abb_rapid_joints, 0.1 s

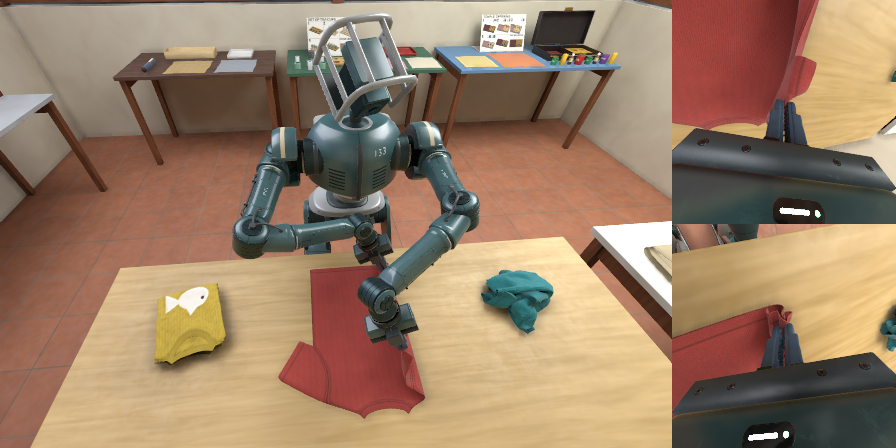R joints 85 16 -105 123 -113 56 -67, 274 74 41, 0 42 -91, -1 91 42, 5. L joints 95 1 -106 59 -95 94 -121, 561 55 96, 11 37 -92, -4 93 37, 4. Torso joints 349. Base. Camera 887 -144 842, -71 7 -70, 10 100 1
T_ROB_R: MoveAbsJ [85.0,16.2,-105.4,123.3,-113.3,55.5,-67.5], vmax, fine, tool0;
T_ROB_R: g_MoveTo 4.5;
T_ROB_L: MoveAbsJ [94.6,0.5,-106.4,59.0,-94.8,93.5,-121.4], vmax, fine, tool0;
T_ROB_L: g_MoveTo 4.1;
Set_torso [348.8];
Set_base [0.0,0.0,0.0];

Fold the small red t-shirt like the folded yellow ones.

T_ROB_R: MoveAbsJ [83.3,20.1,-106.0,125.6,-117.5,52.4,-67.7], vmax, fine, tool0;
T_ROB_R: g_MoveTo 6.6;
T_ROB_L: MoveAbsJ [92.9,-6.5,-108.1,52.0,-96.2,94.7,-121.2], vmax, fine, tool0;
T_ROB_L: g_MoveTo 6.4;
Set_base [0.1,-0.1,0.0];
